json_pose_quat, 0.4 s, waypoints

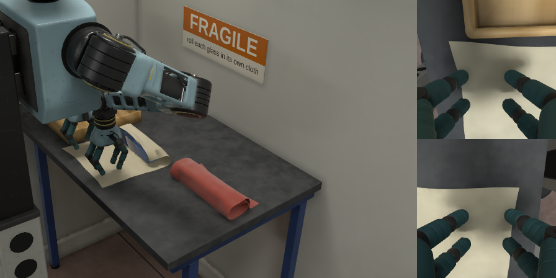R 218 71 41, 0 -1 -100, -100 2 0, 37, tips 18 -27 131, 19 27 131, -19 27 131, -19 -27 131. L 222 240 41, 0 -1 -100, 100 -2 0, 37, tips 19 27 131, 19 -27 131, -19 -27 131, -19 27 131. Base. Camera -395 -1102 896, 56 66 -50, 78 -62 5
{"right": {"position": [0.218, 0.071, 0.041], "rotation": [0.005, 0.700, -0.714, 0.005], "gripper": 0.037, "thumb": [0.018, -0.027, 0.131], "index": [0.019, 0.027, 0.131], "middle": [-0.019, 0.027, 0.131], "ring": [-0.019, -0.027, 0.131]}, "left": {"position": [0.222, 0.240, 0.041], "rotation": [0.002, 0.714, 0.700, -0.003], "gripper": 0.037, "thumb": [0.019, 0.027, 0.131], "index": [0.019, -0.027, 0.131], "middle": [-0.019, -0.027, 0.131], "ring": [-0.019, 0.027, 0.131]}, "base": [0.000, 0.000, 0.000]}

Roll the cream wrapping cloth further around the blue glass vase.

{"right": {"position": [0.216, 0.073, 0.014], "rotation": [0.002, 0.700, -0.714, 0.003], "index": [0.019, 0.028, 0.131], "ring": [-0.019, -0.026, 0.131]}, "left": {"position": [0.219, 0.244, 0.013], "rotation": [0.001, 0.714, 0.700, 0.001], "gripper": 0.038, "index": [0.019, -0.028, 0.131], "middle": [-0.019, -0.028, 0.131]}}
